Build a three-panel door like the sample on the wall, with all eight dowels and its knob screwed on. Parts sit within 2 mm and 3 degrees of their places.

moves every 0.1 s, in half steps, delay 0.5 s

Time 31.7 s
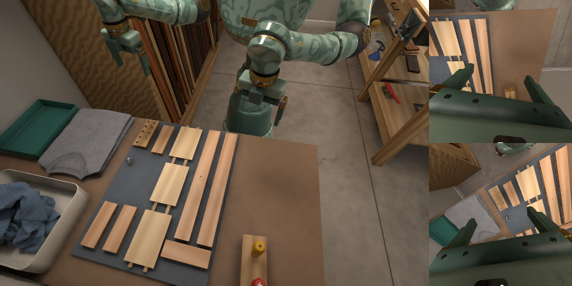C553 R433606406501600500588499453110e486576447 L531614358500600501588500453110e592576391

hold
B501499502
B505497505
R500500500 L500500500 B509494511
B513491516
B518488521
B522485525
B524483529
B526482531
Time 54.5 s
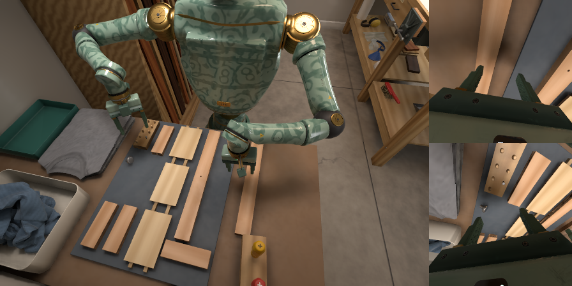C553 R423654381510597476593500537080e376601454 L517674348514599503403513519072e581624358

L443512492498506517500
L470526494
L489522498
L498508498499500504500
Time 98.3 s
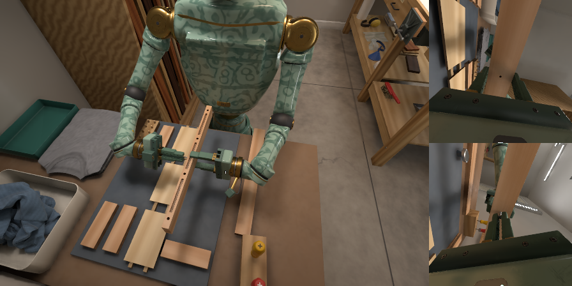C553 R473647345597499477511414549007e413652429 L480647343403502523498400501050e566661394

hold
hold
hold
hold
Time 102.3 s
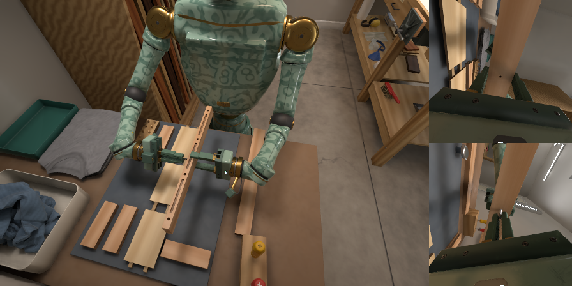C553 R473647343597499477510414549007e413651427 L480647343403502523498400501050e566661394

R505504503
R503506503
R503504503
R503502503
R505502505
hold
R503502503
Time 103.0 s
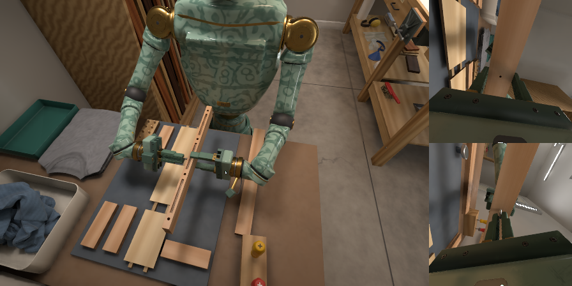C553 R474647343597498477510414549007e414651428 L481647343403502523498400501050e566661394

hold
R502500502
hold
hold
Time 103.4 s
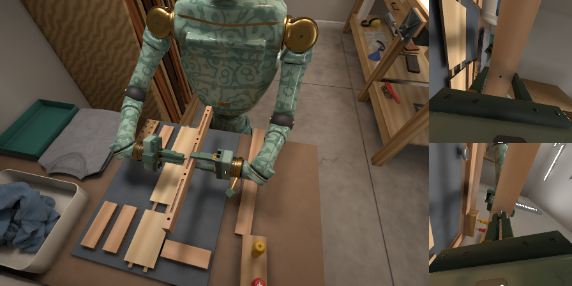C553 R474648343597499477511414549007e414652428 L481647343403502523498400501050e566661394

hold
R497496503
R493492504
R488490501
R487492497
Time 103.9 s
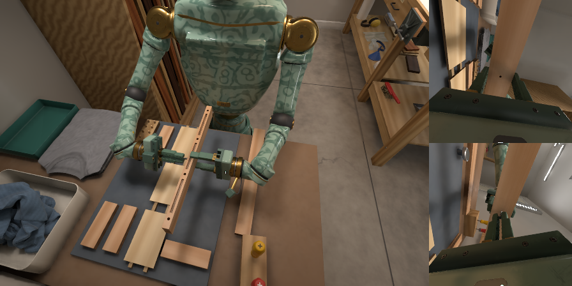C553 R474648344597499477511414549007e413652429 L481647343403502523498400501050e566661394

R491496496
hold
hold
hold
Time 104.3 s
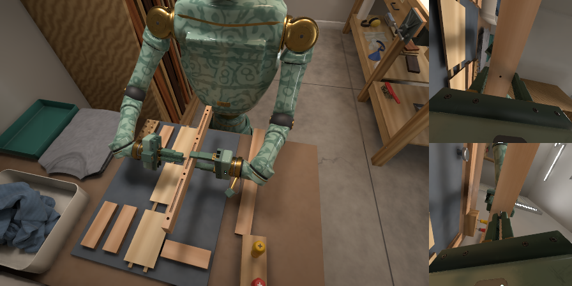C553 R472647344597499477511414549007e412651429 L480647343403502523498400501050e565661394

hold
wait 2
R507502503
R511504504
R509502502
